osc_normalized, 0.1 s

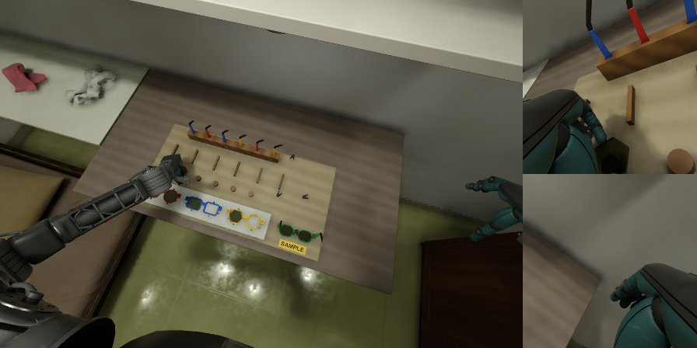R 449 -410 341, 0 0 -100, 100 0 0, 96, tips 15 -12 123, 21 106 124, 4 106 125, -13 107 122. L 423 412 23, 1 0 -100, -89 -46 0, 23, tips 16 -20 106, 17 -73 108, 7 -44 68, -10 -40 60. Base. Head 17 69. Camera 213 16 821, 35 11 -93, 30 -96 0

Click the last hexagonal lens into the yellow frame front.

[0.000, 0.000, 0.000, 0.000, 0.000, 0.000, -1.00, 0.000, 0.000, 0.000, 0.000, 0.000, 0.000, 0.000, 0.000, 0.000, 0.000, 0.000, 0.000, 0.000, 0.000, 0.000, 0.000, 0.000, 0.000, 0.83, 0.000, 0.000, 0.000, 0.000, 0.000, 0.000, 0.000, 0.000, -0.009, 0.000, 0.000, 0.000, 0.000, 0.000, 0.000, 0.000, 0.000]
